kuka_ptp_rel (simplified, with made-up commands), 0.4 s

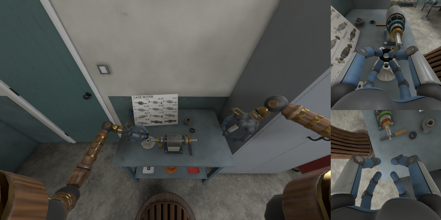R joints 91 84 -98 120 104 -74 89, 494 -399 285, 0 43 -90, 45 -81 -38, 48, tips 0 -33 179, 33 0 179, 0 34 179, -33 0 179. L joints 79 31 -86 92 94 -83 53, 582 163 111, 0 -90 -44, -70 -32 64, 26, tips 0 24 176, 26 1 177, 0 -22 176, -25 1 177. Torso joints 470. Base. Head 0 46. Camera 115 -2 895, 69 0 -72, 0 -100 0

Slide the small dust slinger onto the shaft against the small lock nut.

R: PTP_REL {A1 -0.02, A2 0.05, A3 0.07, A4 -0.01, A5 0.07, A6 -0.03, A7 0.02}
R: GRIP(47.8)
L: PTP_REL {A1 5.14, A2 -5.61, A3 0.00, A4 -6.59, A5 10.14, A6 -5.33, A7 -9.90}
L: GRIP(22.4)
